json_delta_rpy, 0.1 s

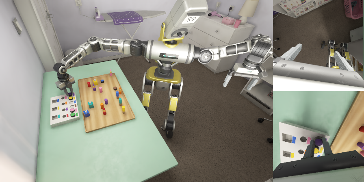R 305 -655 52, 0 0 -100, -90 44 0, 27. L 283 372 297, 0 0 -100, 0 -100 0, 110. Base. Camera 974 -52 781, -73 -13 -67, -19 98 3

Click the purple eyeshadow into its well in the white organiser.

{"right": {"position": {"x": -0.1, "y": 0.1, "z": -1.1}, "grip": 0.00}}
